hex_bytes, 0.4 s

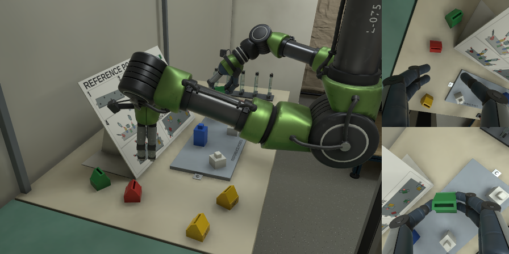R 98 431 1087, -33 90 29, 86 15 49, 34, tips 0 -25 144, 12 26 146, -12 27 146. L -102 399 664, -7 98 20, -2 -20 98, 58, tips 0 38 145, 12 -37 146, -12 -37 147. Base. Camera 550, 0 47 88, 100 0 0

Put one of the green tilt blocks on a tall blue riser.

7E780E84C78D822831D8F8008008008008008008008008007FE7FD7FE800800800893800800800800800800800800800800800800
